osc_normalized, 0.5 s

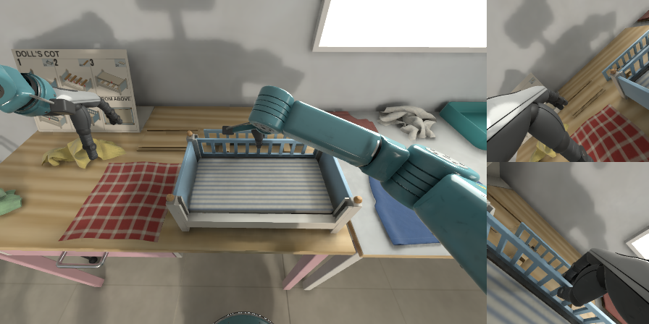R 595 -46 908, 8 -2 -100, 100 -5 8, 3, tips 14 36 124, 21 53 125, 5 54 125. L 511 320 1004, 1 0 -100, -100 -1 -1, 96, tips 15 12 123, 21 -106 124, 4 -107 126. Base. Head 0 49. Camera 172 0 1297, 66 0 -75, 0 -100 0

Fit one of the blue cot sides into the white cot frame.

[0.000, 0.000, 0.000, 0.000, 0.000, 0.000, 0.31, 0.004, -0.095, 0.002, 0.000, 0.113, 0.003, 0.000, 0.104, 0.002, 0.000, 0.000, 0.000, 0.000, 0.000, 0.000, -1.00, 0.000, 0.000, 0.000, 0.000, 0.000, 0.000, 0.000, 0.000, 0.000, 0.000, 0.000, 0.000, 0.000, 0.000]
